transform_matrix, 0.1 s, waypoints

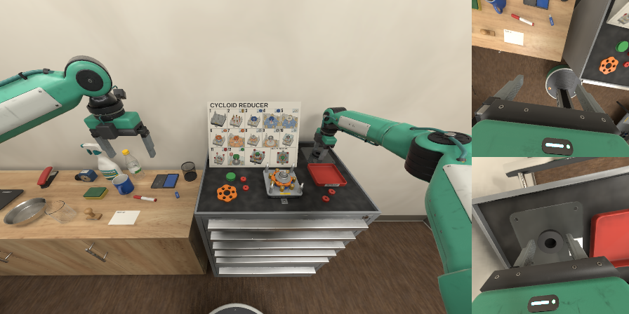R 773 -435 18, 0 1 -100, -100 0 0, 64. L 511 305 236, 0 0 -100, 0 -100 0, 110. Base. Camera 142 -1 530, 76 -1 -65, -1 -100 0
right matrix: -0.002 -1.000 0.004 0.773 -1.000 0.002 0.008 -0.435 -0.008 -0.004 -1.000 0.018; gripper: 0.064
left matrix: 1.000 0.000 -0.003 0.511 0.000 -1.000 0.000 0.305 -0.003 0.000 -1.000 0.236; gripper: 0.110
base: 0.000 0.000 0.000

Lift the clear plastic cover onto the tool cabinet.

right matrix: -0.004 -1.000 -0.001 0.773 -1.000 0.004 0.009 -0.435 -0.009 0.001 -1.000 0.023
left matrix: 1.000 0.000 -0.002 0.510 0.000 -1.000 0.000 0.305 -0.002 0.000 -1.000 0.237
